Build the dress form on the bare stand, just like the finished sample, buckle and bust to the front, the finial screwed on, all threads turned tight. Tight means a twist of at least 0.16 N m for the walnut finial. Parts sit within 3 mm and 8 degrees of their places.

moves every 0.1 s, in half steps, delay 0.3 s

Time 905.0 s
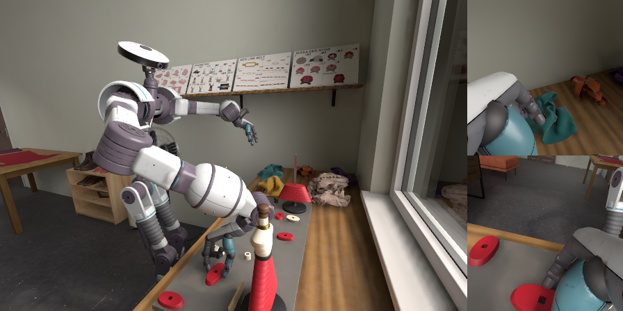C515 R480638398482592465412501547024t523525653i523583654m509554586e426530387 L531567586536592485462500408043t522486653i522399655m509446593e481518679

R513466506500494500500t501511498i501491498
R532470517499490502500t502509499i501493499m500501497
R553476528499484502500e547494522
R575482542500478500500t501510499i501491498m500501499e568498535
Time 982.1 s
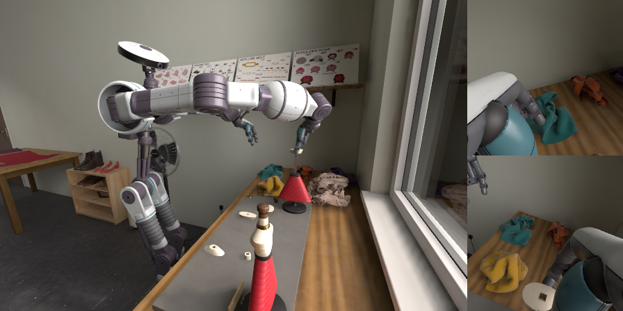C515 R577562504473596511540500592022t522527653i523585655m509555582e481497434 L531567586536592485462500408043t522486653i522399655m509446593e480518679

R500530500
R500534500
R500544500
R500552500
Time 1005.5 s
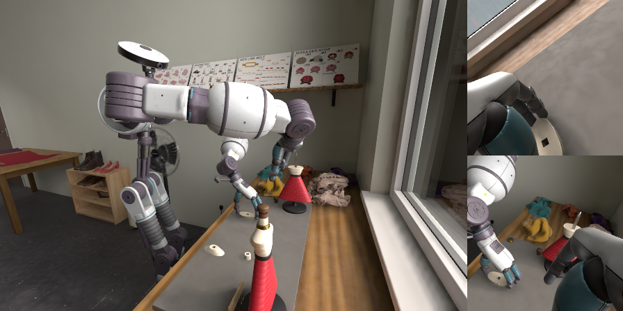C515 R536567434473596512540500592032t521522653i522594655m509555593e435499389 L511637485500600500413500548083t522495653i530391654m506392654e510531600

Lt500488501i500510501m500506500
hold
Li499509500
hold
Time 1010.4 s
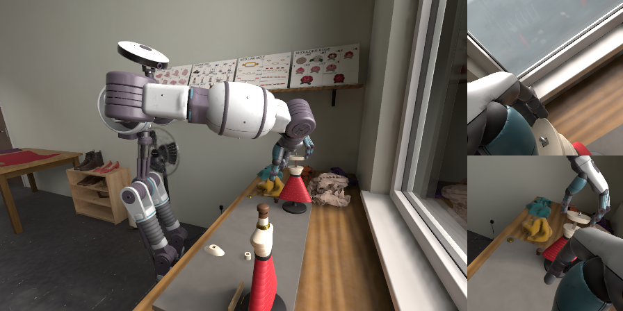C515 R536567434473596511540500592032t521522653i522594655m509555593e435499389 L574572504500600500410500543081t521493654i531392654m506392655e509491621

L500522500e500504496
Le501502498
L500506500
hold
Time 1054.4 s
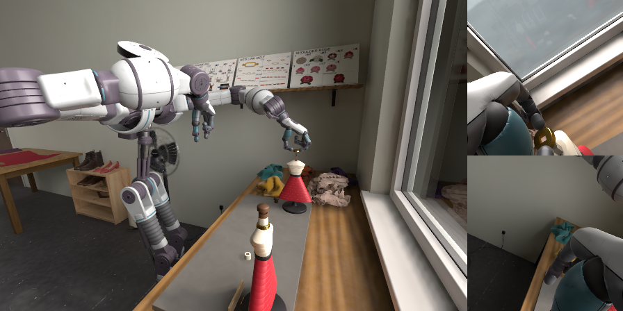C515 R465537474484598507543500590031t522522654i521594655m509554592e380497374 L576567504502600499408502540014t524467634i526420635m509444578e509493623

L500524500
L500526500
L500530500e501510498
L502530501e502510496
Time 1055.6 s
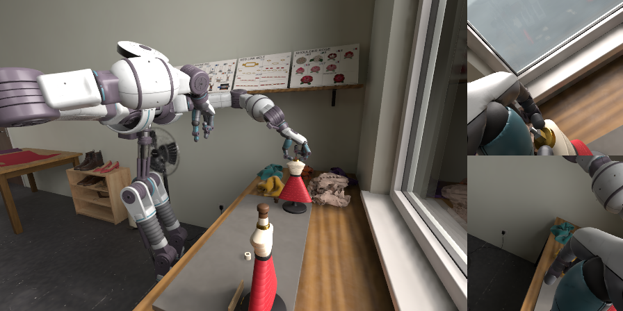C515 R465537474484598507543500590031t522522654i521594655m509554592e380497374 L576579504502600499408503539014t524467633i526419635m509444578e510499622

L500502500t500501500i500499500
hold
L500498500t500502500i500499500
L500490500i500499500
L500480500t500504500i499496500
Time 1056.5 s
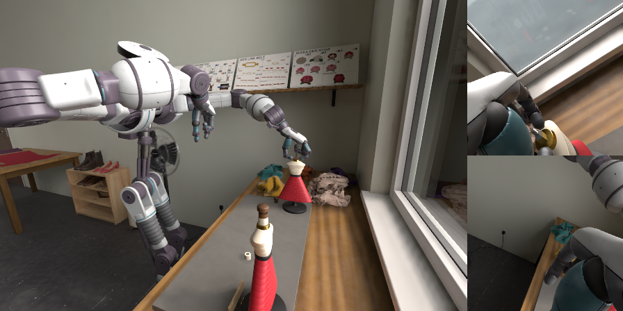C515 R466537474484598507543500590031t522522654i521594655m509554592e380497374 L576577504502600499408502539018t524469633i526417635m509444578e510498622

L501484498501500503500m500499506
hold
Lm500500502
hold
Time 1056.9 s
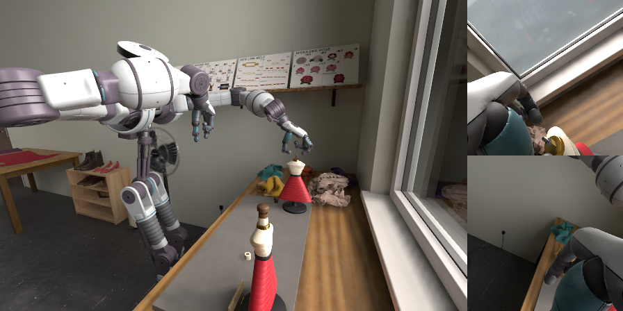C515 R465537474484598507543500590031t522522654i521594655m509554592e380497374 L575571505501600499408501539029t524477634i525408635m509446588e509495622

hold
Lt501502504i499495506
L500500500t501511515i497484516
Lt502525519i497472517
Lt498530513i498474510
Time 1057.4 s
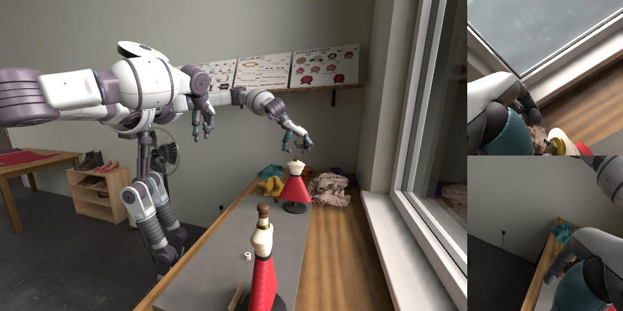C515 R465537474484598507543500590031t522522654i521594655m509554592e380497374 L576569504500600500408500539030t524477633i525408635m509446593e509495622

Lt498524503i500482501
Lt497512499
Lt498506499
hold
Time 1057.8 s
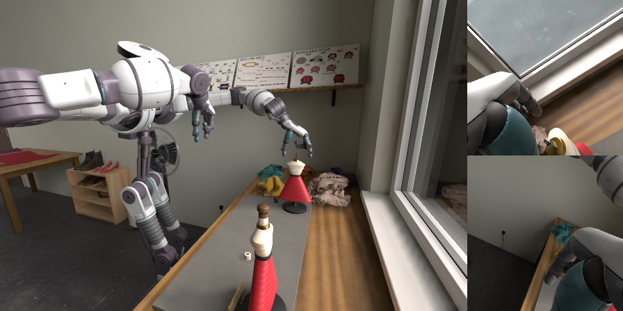C515 R465537474484598507543500590031t522522654i521594655m509554592e380497374 L576569504500600500408500539068t525501653i521378654m509446593e509495622

Li500499500
Lt500493502i500509502
L496502494t500489502i500513502e501494494
L490504484t500489501i500514501e503494488
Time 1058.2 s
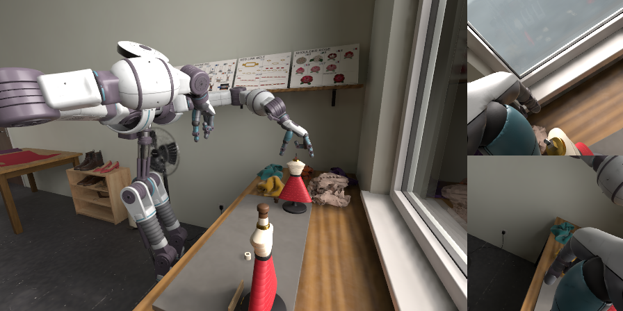C515 R465537474484598507543500590031t522522654i521594655m509554592e380497374 L576569504500600500408500539086t521514652i521371653m509446593e509495622

L485506475500502500500t500490500i500510500e503498484
L481510471500504500500t500491499i500510500
L479512466500506500500t500490500i500510500
L471522458497508501500t500490500i500511500
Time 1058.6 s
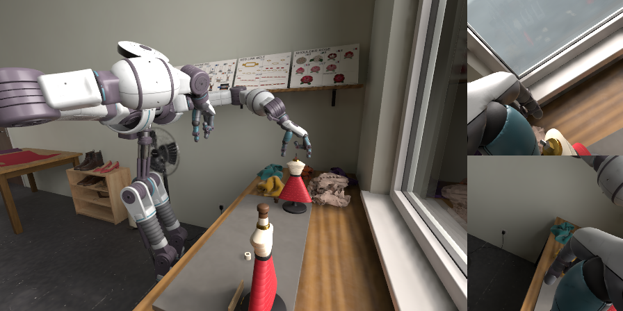C515 R465537474484598507543500590031t522522654i521594655m509554592e380497374 L574570502500600500408500539066t522503654i521386655m509446593e510494621

L465530448497512501500t500489500i500511500
L461532442497516501500t500489500i500511500e507518466
L459538436497518501500t500490500i501510500e506518461
L456544435496518503500t500490500i500505500e506524461
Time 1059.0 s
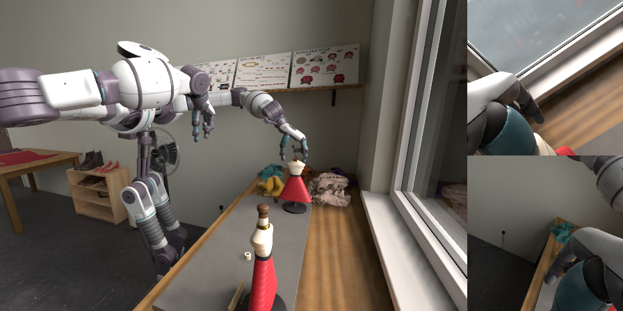C515 R465537474484598507543500590031t522522654i521594655m509554592e380497374 L569573495499600499410500544048t522490653i521399655m509446593e511496617

L456544435496520503500t500490500i501505500
L455546436496522503500t500501500i500502500
L455548436496524503500t500496499i501509499m500500498
L455548436495524502500t500499500i500502500m500500501e501532461
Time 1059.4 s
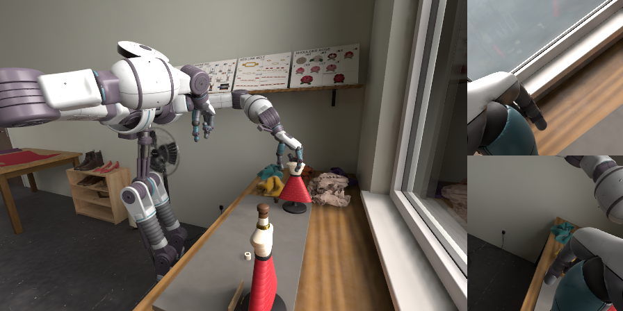C515 R465537474484598507543500590031t522522654i521594655m509554592e380497374 L560581482498600498416500555029t522477653i522409655m509446593e512500609

L454550438495524502500t500496500m500500501
L454548438496524503500t500499500i499500500
L454550438496524503500t500492499i501508499m500500498
L456552439496526503500t500499500i500499500m500499500e496536454
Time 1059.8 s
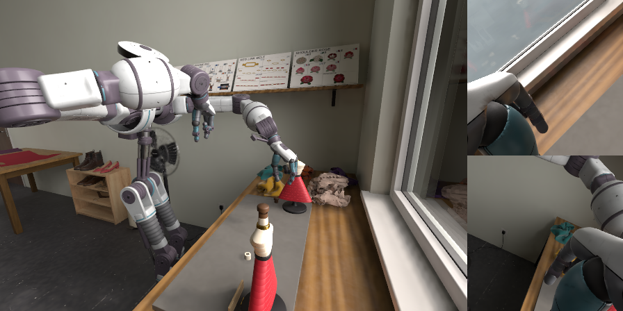C515 R466537474484598507543500590031t522522654i521594655m509554592e380497374 L551591469496600496427500568023t522474653i523414654m509446592e512508601

L453552440496526505500t500498500i500501500e494534453
L453550440496526505500t499502501i499496501m500500501e493536450
L453550440496524503500t500501500e491540449
L453550440496524503500e487544447
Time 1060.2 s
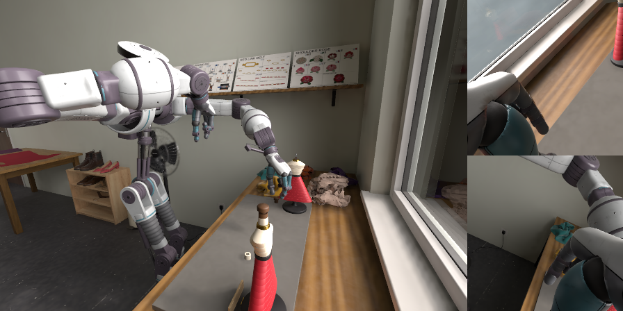C515 R465537474484598507543500590031t522522654i521594655m509554592e380497374 L542601456493600495440500580019t522470653i523416654m509445592e512515591

L454548438496524503500e485544444
L454548438496524503500e481546442
L451550439498524504500e478554443
L450546438498522504500e470578448
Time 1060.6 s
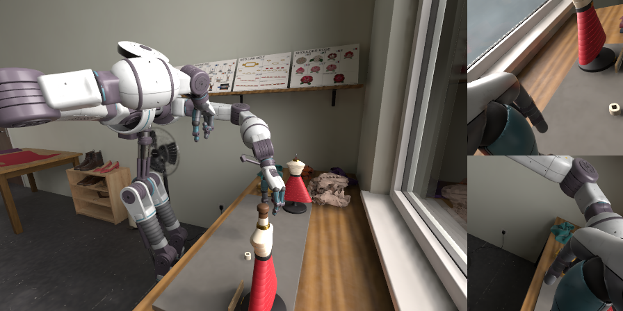C515 R465537474484598507543500590031t522522654i521594655m509554592e380497374 L532611444489599495455500589021t521471653i522414655m509446593e510523580

L450546438498520504500e460598450
L450546438498518504500e452602448
L454542443496518503500e452584446
L457538446497516501500e458554444
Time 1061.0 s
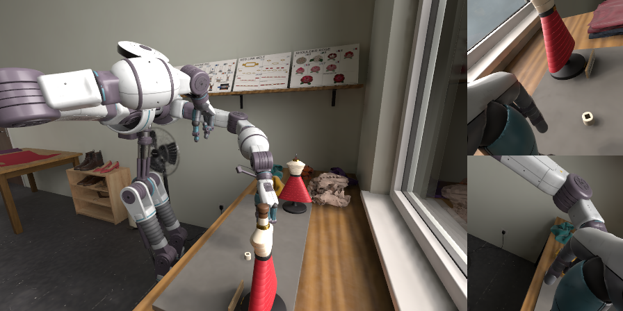C515 R465537474484598507543500590031t522522654i521594655m509554592e380497374 L521621431486599496470499595021t522471653i522414655m509446593e505534569

L464530454500512500500e467530449
L468526460500508500500e473518454
L476522471499506502500
L485512480
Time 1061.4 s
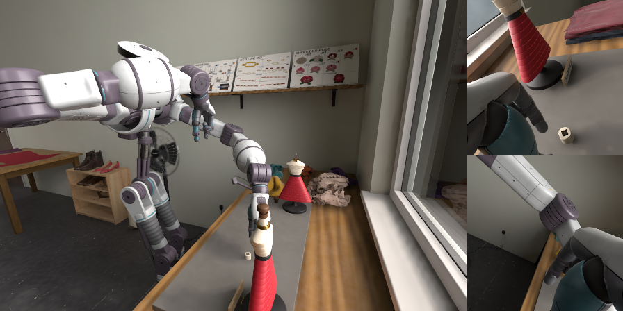C515 R465537474484598507543500590031t522522654i521594655m509554592e380497374 L512629420483599497482500598021t522471653i522414655m509446593e496551558

L491508491500502500500
hold
hold
hold
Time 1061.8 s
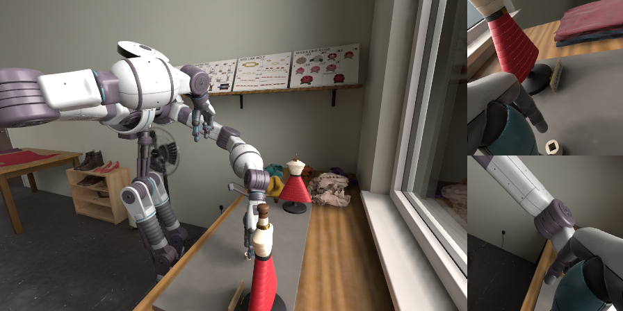C515 R465537474484598507543500590031t522522654i521594655m509554592e380497374 L508633414482598498486500599021t522471653i522414655m509446593e491554550

hold
L500516500t500499501i501503500
L502530501498502499500t500496500i501506500
L499534502t500495500i501506500
L500520500500500500500t500494500i501506500
L500508500i501506500
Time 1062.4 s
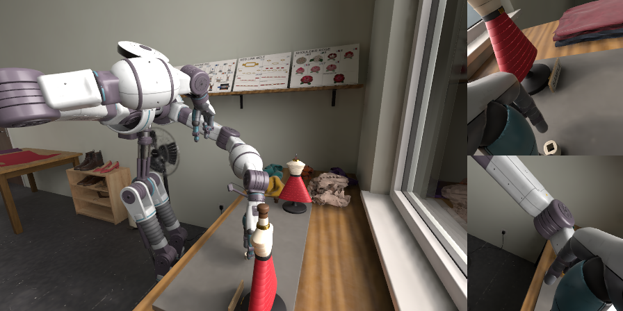C515 R465537474484598507543500590031t522522654i521594655m509554592e380497374 L507633414483598498486500599021t522471653i522414655m509446593e490555549

Lt500496500i500506500
Lt499494500i500506500
L502502501t500497500i500504500
Lt500492498i501507498m500500499
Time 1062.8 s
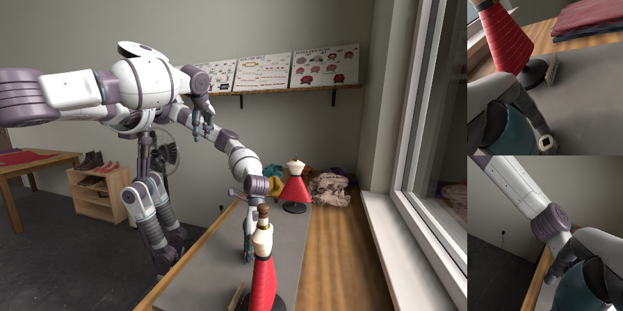C515 R465537474484598507543500590031t522522654i521594655m509554592e380497374 L507638414483598498487500599013t522467654i524421655m509446593e488557548

Lt501486495i502513495m500500496
Lt501480494i503517493
Li503516494m500500496
Lt501483495i502514495m500500496
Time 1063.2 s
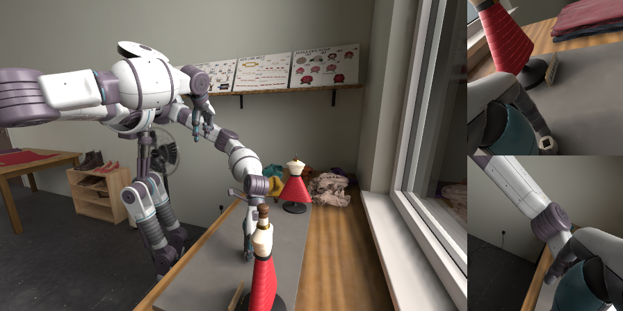C515 R465537474484598507543500590031t522522654i521594655m509554592e380497374 L507638415483598498487500599009t522465654i524426656m509446593e488557549

Lt501489497i501509497m500500496
L501500498t501492498i501506498m500500496
L501488498i501507498m500500496
L500476500m500500496
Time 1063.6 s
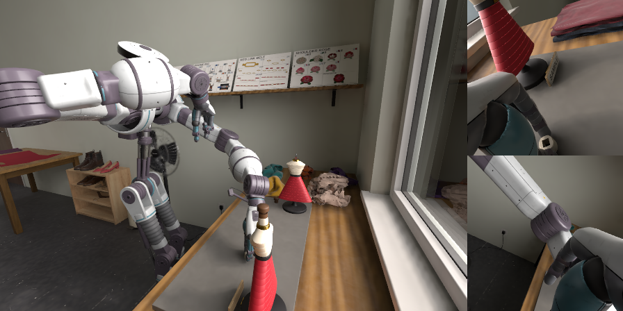C515 R465537474484598507543500590031t522522654i521594655m509554592e380497374 L507638415483598498487500599007t521464653i524427655m509446587e488557549

L506462510m500500496
L513454519e526472525
L528444533m500499498e534466541
L538438547t501491498i501509497e538466551
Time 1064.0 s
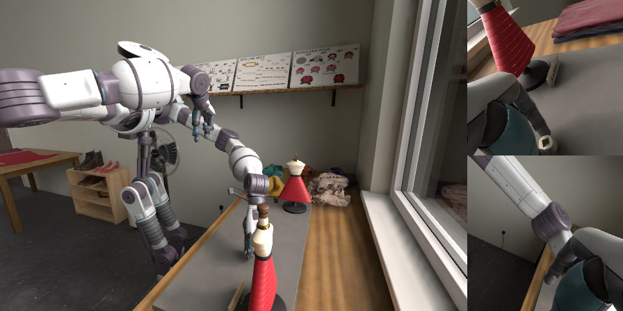C515 R465537474484598507543500590031t522522654i521594655m509554592e380497374 L507637414483598498487500599008t521464653i524426655m509445583e489556549

L539442552t501489498i502511497e534472554
L538446549t501488497i502512496e529474551
L539450548499494502500t501486497i502514496e527474550
L539452552501488503500t502484496i503516495
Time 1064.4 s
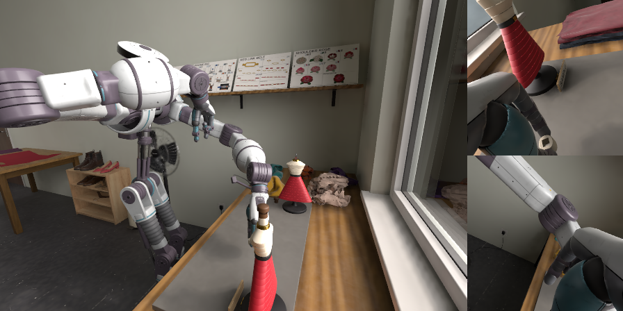C515 R465537474484598508543500590031t522522654i521594655m509554592e380497374 L511627419483599497487500599008t521464653i524426655m509445579e496550557

L548446563502482501500t502486497i502514496
L555440571500478500500t502484496i502515495
L559438577500474500500t502486496i502514495
L560438579502470501500t502484496i503515495e526454581
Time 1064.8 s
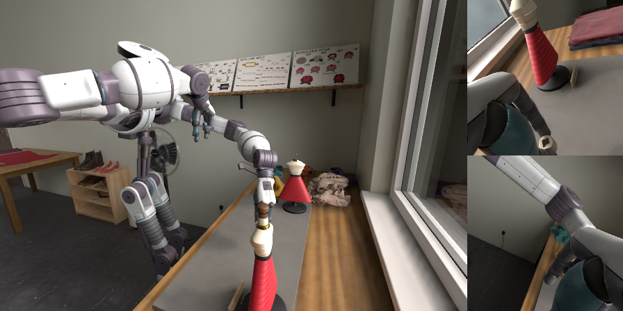C515 R465537474484598508543500590031t522522654i521594655m509554592e380497374 L521615431483598496482501598008t521464653i524426655m509444579e502545568

L560438579502468501500t502483495i503517494e522450579
L560438578500468500500e518454579
L559440577499466502500e513458575
L559440577501466503500
